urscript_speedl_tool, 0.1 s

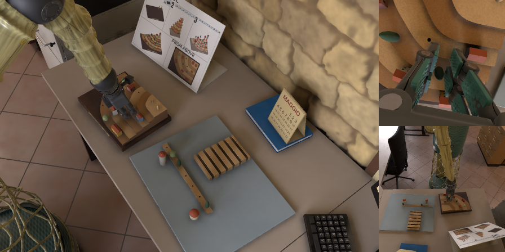R -235 1134 900, 19 96 19, 51 7 -86, 20. Base. Camera 1217, 0 81 59, 100 0 0

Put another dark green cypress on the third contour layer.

speedl(in_tool([0.000, 0.000, 0.000, 0.00, 0.00, 0.00]), a=5)
rq_move(255)
set_base([0.000, 0.000, 0.00])
